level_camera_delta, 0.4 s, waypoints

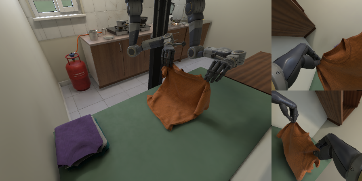R 205 349 708, -12 79 -60, -15 -62 -77, 0, tips 15 40 124, 22 52 126, 3 50 125, -13 47 122, -28 49 109. L 347 335 522, -61 67 -42, 56 74 38, 0, tips 14 -39 125, 20 -50 126, 4 -50 125, -13 -47 122, -28 -49 109. Base. Camera 1354, -1 61 79, 100 2 0

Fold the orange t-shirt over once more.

R478499486500500500500t503523490i498487494m501495497r500501500l500500500 L480499486500500500500t504475490i500515494m500506497r500499500l500500500 B483519501
